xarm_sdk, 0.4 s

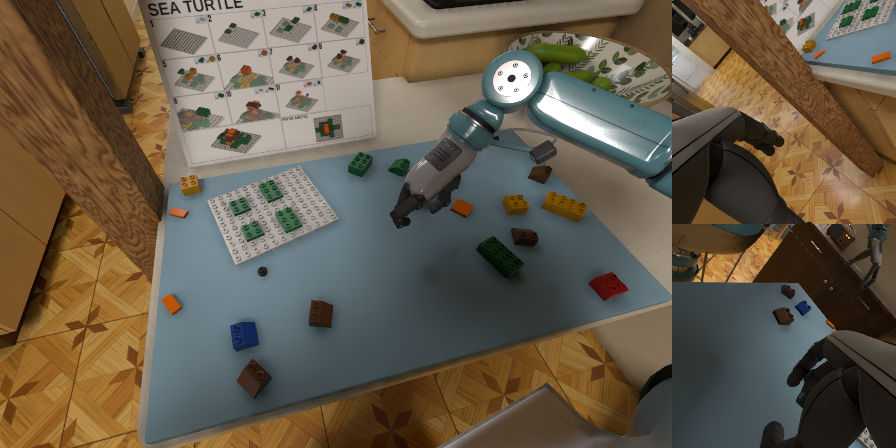R 442 -284 65, 0 5 -100, -12 99 5, 26, tips 16 18 106, 16 75 107, 6 43 74. L 428 383 138, 1 0 -100, -91 42 -1, 96, tips 15 12 123, 21 -106 124, 4 -106 125. Base. Head -24 52. Camera 198 -31 471, 56 -25 -79, -41 -91 0
right.set_servo_cartesian([442.3, -284.1, 65.2, 177.0, 0.4, -173.3])
right.set_gripper_position(231)
right.move_thumb(16.1, 18.3, 106.5)
right.move_index(16.4, 75.4, 107.5)
right.move_middle(6.5, 43.3, 74.0)
left.set_servo_cartesian([427.8, 382.6, 138.3, -179.7, 0.1, -114.8])
left.set_gripper_position(850)
left.move_thumb(15.2, 12.0, 123.1)
left.move_index(21.2, -105.7, 124.2)
left.move_middle(4.1, -106.2, 125.3)
base.move(0.0, 0.0, 0.0)
head.move(-24.0, 52.1)

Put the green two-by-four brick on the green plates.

right.set_servo_cartesian([371.3, -367.0, 62.7, 178.8, 0.2, -172.9])
right.set_gripper_position(234)
right.move_thumb(16.0, 18.5, 106.4)
right.move_index(16.1, 75.6, 108.0)
right.move_middle(6.5, 43.1, 73.9)
left.set_servo_cartesian([427.9, 382.8, 137.9, -179.8, 0.1, -114.7])
base.move(-0.2, 0.0, 0.0)
